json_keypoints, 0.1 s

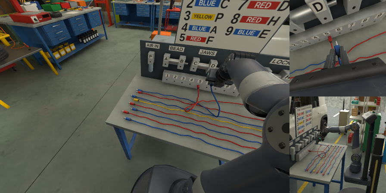R 565 -40 153, 57 -3 -82, -4 -100 1, 16. Base. Camera 17 177 531, 66 20 -73, 29 -96 0
{"arm": {"points": [496.6, -36.5, 251.0, 566.0, -22.2, 152.4, 564.5, -57.8, 152.7]}, "base": [0.0, 0.0, 0.000]}

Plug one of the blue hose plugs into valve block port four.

{"arm": {"points": [506.4, 8.7, 233.4, 575.2, 16.6, 134.9, 574.7, -3.3, 134.9]}, "base": [0.1, 0.0, 0.000]}
